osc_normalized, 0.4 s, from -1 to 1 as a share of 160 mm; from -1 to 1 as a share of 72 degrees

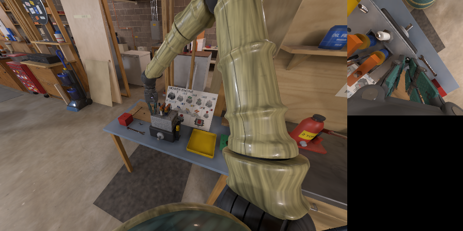R 747 -271 218, 0 0 -100, 35 94 0, 12. Base. Head -32 38. Camera 124 -45 683, 67 -42 -62, -53 -85 0

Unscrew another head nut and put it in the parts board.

[-0.012, 0.076, 0.006, -0.003, 0.001, 0.652, 0.85, 0.000, 0.000, 0.000, 0.000, 0.000]
